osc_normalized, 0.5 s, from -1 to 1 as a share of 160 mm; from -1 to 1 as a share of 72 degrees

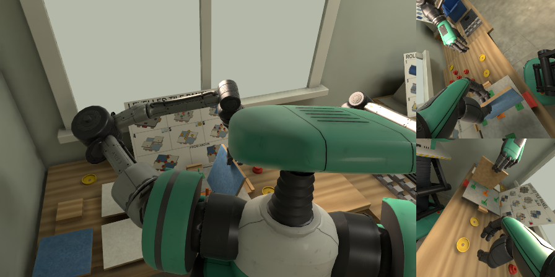R 512 -134 155, 0 0 -100, -24 97 0, 26, tips 15 26 124, 24 68 125, 6 68 125, -10 40 66, -22 39 60. L 335 131 239, -15 37 -92, -55 74 39, 3, tips 16 -41 123, 24 -59 124, 7 -60 124, -10 -43 56, -22 -42 50. Base. Camera -303 70 798, 78 16 -60, 20 -98 0

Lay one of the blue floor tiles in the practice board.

[0.002, -0.002, -0.001, 0.000, 0.000, 0.000, 0.45, 0.000, 0.000, 0.000, 0.000, 0.000, 0.000, 0.000, 0.000, 0.000, 0.000, 0.000, 0.000, 0.000, 0.000, 0.000, -0.066, -0.095, -0.161, 0.012, -0.021, -0.025, 1.00, 0.000, 0.000, 0.000, 0.000, 0.000, 0.000, 0.000, 0.000, 0.000, 0.000, 0.000, 0.000, 0.000, 0.000, 0.000, 0.000, 0.000, 0.000]
